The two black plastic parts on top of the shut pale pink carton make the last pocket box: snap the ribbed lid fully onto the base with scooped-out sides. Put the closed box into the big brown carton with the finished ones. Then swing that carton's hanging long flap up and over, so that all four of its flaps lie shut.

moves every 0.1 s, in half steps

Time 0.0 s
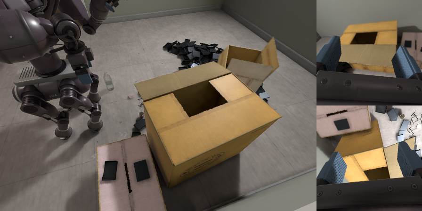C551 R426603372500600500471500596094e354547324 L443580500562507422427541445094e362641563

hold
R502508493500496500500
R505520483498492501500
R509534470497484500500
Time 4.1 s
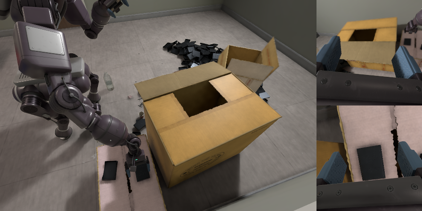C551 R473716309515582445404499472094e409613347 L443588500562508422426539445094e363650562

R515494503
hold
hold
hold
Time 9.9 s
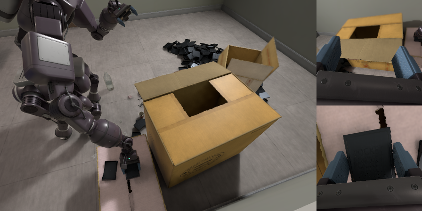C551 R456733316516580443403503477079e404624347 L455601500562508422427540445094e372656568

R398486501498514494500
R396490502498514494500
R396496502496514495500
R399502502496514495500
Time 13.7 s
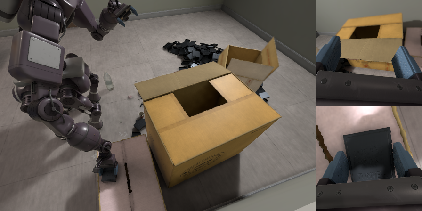C551 R424741314507582443400505494079e385624344 L455601500562508422427540445094e372656568

R503504500499500511500
R502506499
R500510500500500503500
R500512500
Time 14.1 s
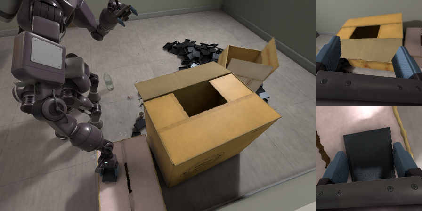C551 R425743314503582443400500494079e388625345 L455601500562508422427540445094e372656568

R500512500
R498512501
R500512500
R500514500
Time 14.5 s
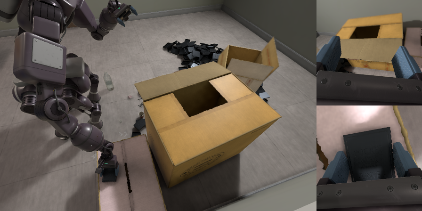C551 R424744313503582443400500494079e388627346 L455601501562508422427540445094e372656568

R500518500
R500520500
R498522501
hold
R498522501
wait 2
R498526501
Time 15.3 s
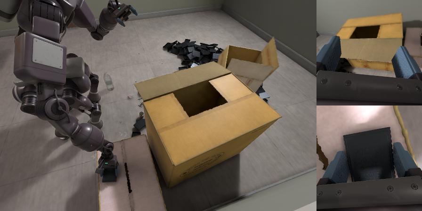C551 R424744313503582442400500494079e389627347 L455601501562508422427540445094e372656568

R498530501
R498532501
R498534501 L503500497500500500500
hold
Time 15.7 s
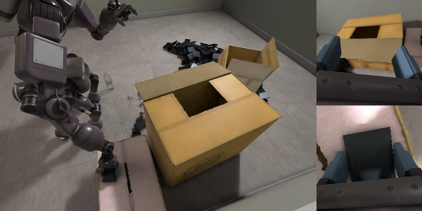C551 R424745313503581442400499494080e389628347 L455601501562507422427540445094e372656568

R498532501
L503502495
hold
R498530501
R498520501
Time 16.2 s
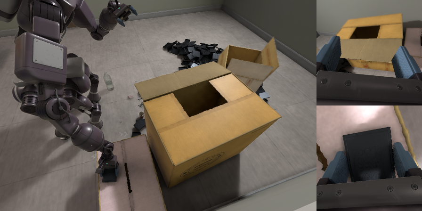C551 R425745313503581442400500494080e389628347 L455601501562507422427540445094e371657568

R500508503
R500492503
R500470503
R506446501
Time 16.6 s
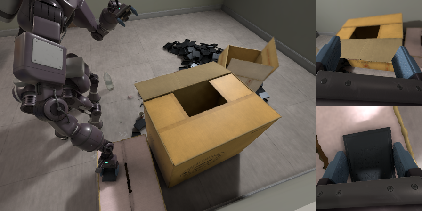C551 R424743314503582442400500494079e388625345 L455601500562508422427540445094e372657568

R512434506500496500500
R520428512499492498500
R529424520497488497500
R543420527496484495500
